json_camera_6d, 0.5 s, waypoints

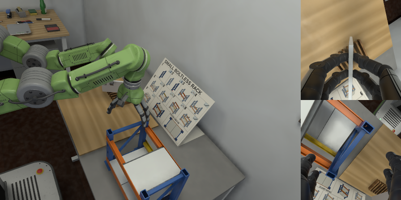R -85 58 815, -15 74 65, -93 -34 17, 126, tips 18 -74 146, 18 74 147, -18 74 147, -18 -74 147. L -224 -105 1136, -12 47 87, 2 -88 48, 1, tips 18 8 146, 18 -9 146, -18 -9 146, -18 9 146. Base. Camera 872, 13 -74 -65
{"right": {"position": [-0.085, 0.058, 0.815], "rotation": [-0.348, 0.579, -0.737, -0.925, -0.339, 0.171], "gripper": 0.126, "thumb": [0.018, -0.074, 0.146], "index": [0.018, 0.074, 0.147], "middle": [-0.018, 0.074, 0.147], "ring": [-0.018, -0.074, 0.147]}, "left": {"position": [-0.224, -0.105, 1.136], "rotation": [-0.992, -0.081, -0.097, 0.025, -0.876, 0.481], "gripper": 0.001, "thumb": [0.018, 0.008, 0.146], "index": [0.018, -0.009, 0.146], "middle": [-0.018, -0.009, 0.146], "ring": [-0.018, 0.009, 0.146]}, "base": [0.000, 0.000, 0.000]}

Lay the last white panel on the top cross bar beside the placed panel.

{"right": {"position": [-0.136, 0.027, 0.908], "rotation": [0.043, 0.667, -0.744, -0.941, -0.223, -0.254], "gripper": 0.126, "thumb": [0.018, -0.074, 0.146], "index": [0.018, 0.074, 0.147], "middle": [-0.018, 0.074, 0.147], "ring": [-0.018, -0.074, 0.147]}, "left": {"position": [-0.224, -0.075, 1.102], "rotation": [-0.911, -0.349, 0.221, 0.392, -0.899, 0.198], "gripper": 0.000, "thumb": [0.018, -0.015, 0.133], "index": [0.018, 0.024, 0.125], "middle": [-0.018, 0.024, 0.125], "ring": [-0.018, -0.024, 0.125]}, "base": [0.000, 0.000, -0.001]}
